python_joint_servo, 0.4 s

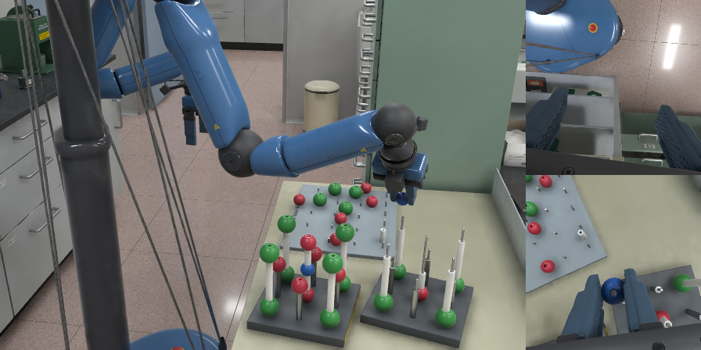R joints 42 17 99 35 -111 106, 492 -429 211, 37 38 -85, 72 -70 0, 25. L joints 0 -39 144 0 -105 -33, 196 216 148, 0 0 -100, 54 84 0, 94. Torso joints 785. Base. Camera -115 -1432 761, 27 87 -41, 96 -29 0
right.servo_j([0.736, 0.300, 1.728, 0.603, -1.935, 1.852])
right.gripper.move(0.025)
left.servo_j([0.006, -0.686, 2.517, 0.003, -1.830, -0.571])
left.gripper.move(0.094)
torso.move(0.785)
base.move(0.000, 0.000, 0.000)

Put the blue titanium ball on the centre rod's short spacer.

right.servo_j([0.833, 0.492, 1.479, 0.547, -1.981, 1.660])
right.gripper.move(0.019)
left.servo_j([0.007, -0.685, 2.516, 0.002, -1.831, -0.572])
